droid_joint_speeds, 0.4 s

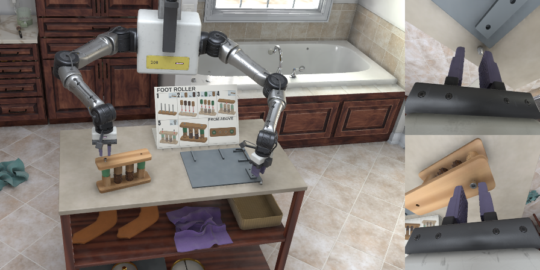R joints 91 37 -105 77 94 -77 34, 624 -261 195, 0 0 -100, 9 -100 0, 21. L joints 69 48 -87 70 84 -74 60, 587 397 75, -4 -4 -100, -62 78 -1, 26. Torso joints 383. Base. Camera 2155 -98 1281, -83 12 -54, 9 99 9

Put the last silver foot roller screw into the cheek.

[0.00, 0.00, 0.00, 0.00, 0.00, 0.00, 0.00, 0.78, -0.04, 0.04, 0.00, -0.06, -0.07, 0.09, -0.09, 0.72, 0.000, 0.000, 0.000, 0.000]
